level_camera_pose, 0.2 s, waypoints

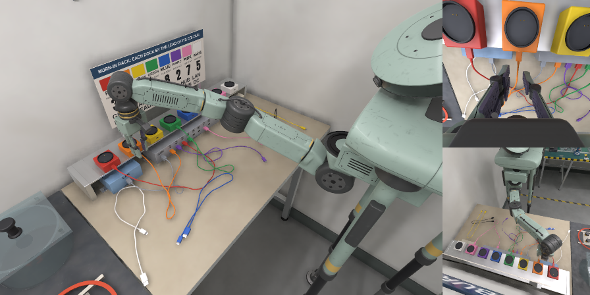R -293 595 652, 0 100 0, 60 0 80, 26. Base. Camera 1582, 0 67 74, 100 1 0
R427649413500600500560500580026 B500500500

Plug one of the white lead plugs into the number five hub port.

R431648407500600500547500588028
